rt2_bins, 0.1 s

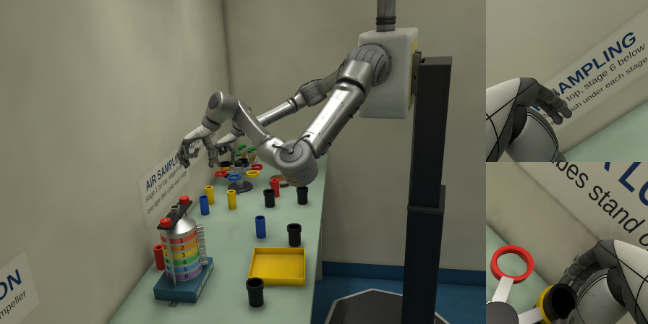R 780 -76 932, 0 0 -100, 91 42 0, 42, tips 14 21 134, 26 80 136, 7 79 135, -11 47 60. L 600 417 1122, 0 0 -100, -97 -24 0, 72, tips 11 -7 134, 26 -95 135, 7 -95 135, -11 -43 71. Base. Camera -153 1537 1589, 43 -84 -33, -90 -44 -8

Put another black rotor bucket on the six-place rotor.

0 128 128 128 128 128 128 187 128 124 129 128 130 128 128 129 128 128 128 128 128 126 127 128 128 127 77 128 128 128 128 128 128 128 128 128 128 128 128 128 128 128
